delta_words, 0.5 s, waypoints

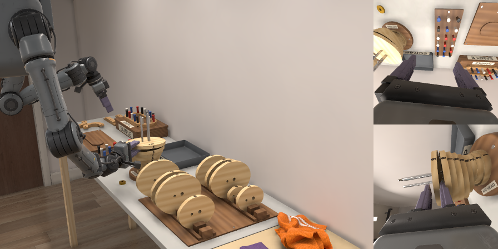R -237 669 1835, 43 -1 90, 0 100 1, 24. L -381 558 2075, 32 94 11, -33 0 94, 94. Base. Camera 818, -1 30 95, 100 4 0

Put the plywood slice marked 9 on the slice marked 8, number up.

R left 16 up 5 near 45 tipnear 4 tipright 2 close 1 L right 0 B500500500
